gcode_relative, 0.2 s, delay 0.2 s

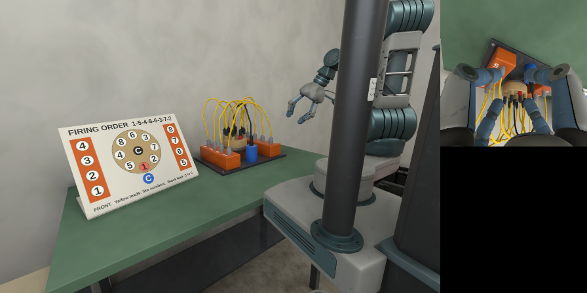R 437 -169 226, 40 33 -85, -3 94 35, 59, tips 0 -39 158, 39 0 158, 0 39 158, -39 0 157. Base. Camera -284 476 355, 90 -33 -27, -36 -93 -5

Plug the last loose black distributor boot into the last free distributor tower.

M2
